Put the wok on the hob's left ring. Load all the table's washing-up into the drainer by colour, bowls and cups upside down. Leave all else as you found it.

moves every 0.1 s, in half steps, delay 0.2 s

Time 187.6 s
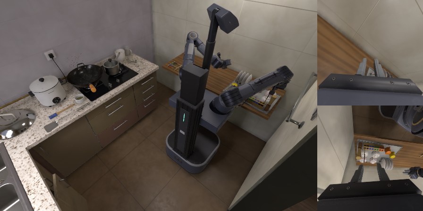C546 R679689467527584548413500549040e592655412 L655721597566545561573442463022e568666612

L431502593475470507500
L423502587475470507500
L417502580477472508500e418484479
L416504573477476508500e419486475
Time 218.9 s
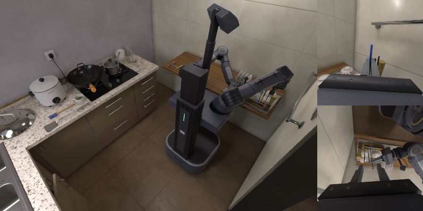C546 R680689467527584548413500549040e592655412 L697717499599495486486497401004e625681574

L502538494505500504500
L502538496505500504500
L501532498503500503500
L501524498503500503510e506506490
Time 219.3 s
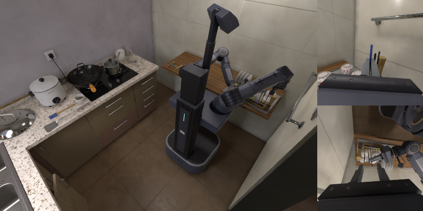C546 R680689467527584548413500549040e592655412 L698722498599498486486499401004e627684573

hold
L498502499
hold
hold
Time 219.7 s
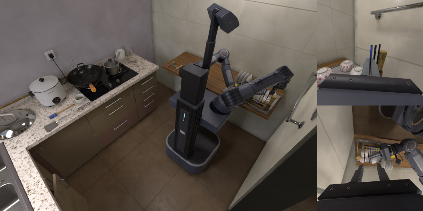C546 R680689467527584548413500549040e592655412 L698727497599500486486500401004e628686571

hold
hold
hold
L470496505
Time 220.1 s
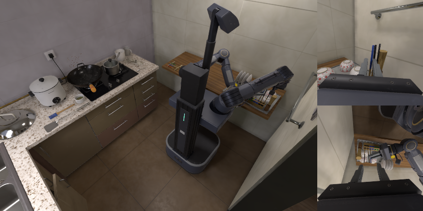C546 R680689467527584548413500549040e592655412 L698727497599500486486500401014e628686571

L442492515498498499500
L430488543493488501500
L435486568486480503508e480496537
L448484593483474504500e470494551
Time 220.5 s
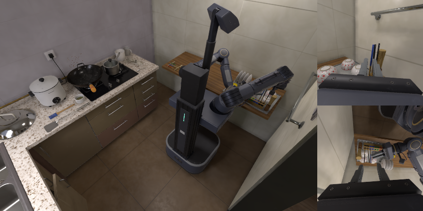C546 R680689467527584548413500549040e592655412 L692727499599500486486500401014e627685573

L466482609481472505500e460494566
L475482617481472505500e451494566
L479484619481470505500
L477486618481472505500
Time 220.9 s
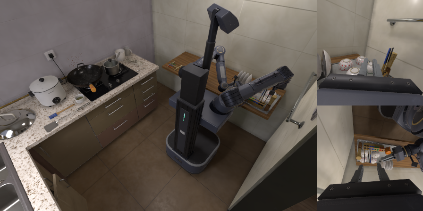C546 R680689467527584548413500549040e592655412 L682724517600503503503488401014e621684584

L476488616481472503500
L476490616483472504500
L477492614482472506500
L475494613481472505500e424484548
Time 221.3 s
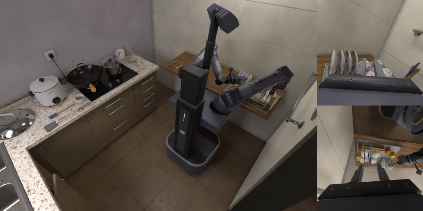C546 R680689467527584548413500549040e592655412 L677721543597509523524475406022e607683599

L475494613481472503500
L475494613483472504500
L472496616482472506500
L464498613481472505500
